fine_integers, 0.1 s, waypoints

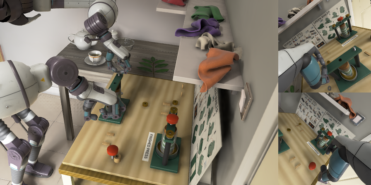R 687 -276 231, 2 1 -100, 93 37 2, 29, tips 24 24 134, 25 92 135, 8 54 93. L 622 102 196, 3 0 -100, -100 5 -3, 7, tips 24 -38 133, 27 -75 135, 9 -55 79. Base. Camera 936 -907 841, -16 80 -58, 97 24 6
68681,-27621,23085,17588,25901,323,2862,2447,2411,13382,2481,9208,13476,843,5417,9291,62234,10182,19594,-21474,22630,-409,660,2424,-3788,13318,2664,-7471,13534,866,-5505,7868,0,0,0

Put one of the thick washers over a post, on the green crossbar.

68660,-27596,23083,17587,25902,324,2861,2441,2415,13386,2482,9185,13568,845,5419,9304,62234,10205,18679,-21428,22595,-333,0,2524,-4567,13003,2785,-6765,13217,864,-5459,7931,23,-2,0
